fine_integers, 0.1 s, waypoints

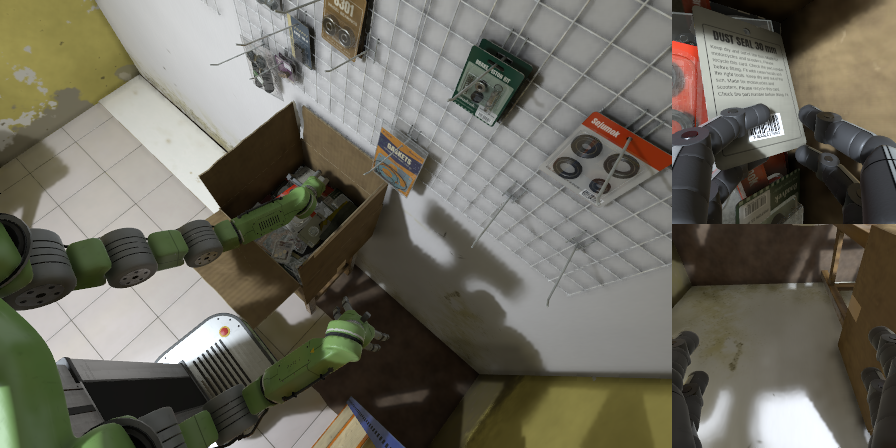R 521 -257 898, 34 3 -94, -10 99 0, 126, tips 18 -74 147, 18 74 147, -18 74 147, -18 -74 147. L 758 208 756, 57 38 -73, 79 0 61, 21, tips 19 18 147, 18 -19 147, -18 -19 147, -18 18 147. Camera 369 -281 1913, 27 26 -93, 75 -66 3
52142,-25658,89805,-1424,27865,246,12610,1842,-7384,14667,1842,7366,14673,-1842,7366,14673,-1842,-7366,14673,75808,20836,75601,18093,20809,10464,2120,1855,1843,14693,1842,-1876,14699,-1842,-1921,14699,-1842,1777,14658

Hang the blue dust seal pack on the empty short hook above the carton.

52206,-25635,89760,-1420,27965,272,12610,1842,-7381,14669,1842,7362,14674,-1842,7362,14674,-1842,-7362,14675,75792,20567,75823,18083,20811,10429,2285,1853,1754,14602,1842,-1911,14648,-1842,-1756,14662,-1842,1802,14653
